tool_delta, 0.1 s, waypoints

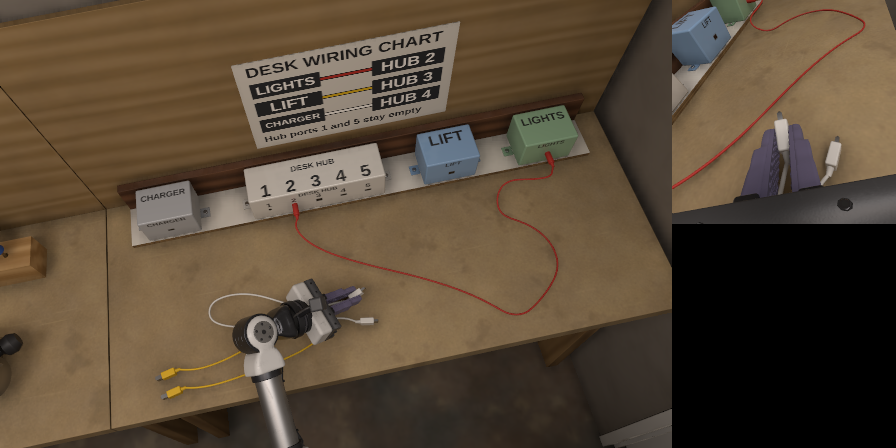R -37 1110 399, 75 47 47, 51 4 -86, 11. Base. Camera 1180, -6 89 45, 100 6 0

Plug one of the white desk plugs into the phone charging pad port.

R504496490510506494490 B500499500
